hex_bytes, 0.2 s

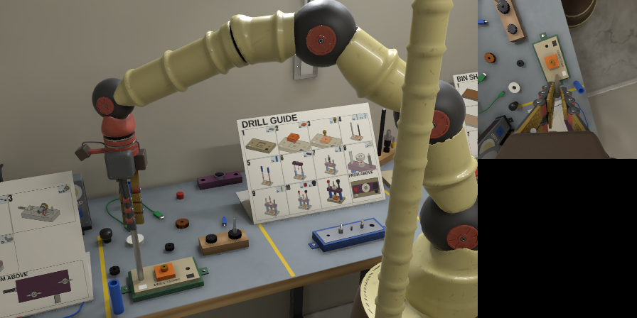R -251 575 876, 0 100 -1, 3 -1 -100, 12. Base. Camera 765, -1 44 90, 100 3 0

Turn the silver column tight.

7FF80B801801806815D10800800800
